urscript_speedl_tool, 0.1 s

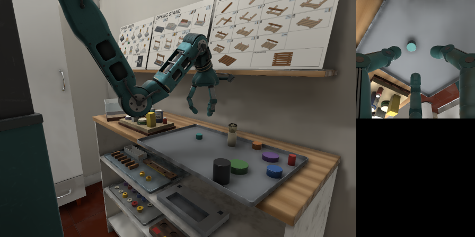R 99 163 741, 0 100 1, -62 1 -78, 51, tips 0 -34 152, 30 17 153, -29 17 152. Camera 287, 0 25 97, 100 1 0

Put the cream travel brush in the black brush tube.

speedl(in_tool([0.214, -0.030, 0.028, -0.04, 0.00, 0.58]), a=5)
rq_move(165)
set_thumb([0.000, 0.000, 0.000])
set_index([0.000, 0.000, 0.000])
set_middle([0.000, 0.000, 0.000])
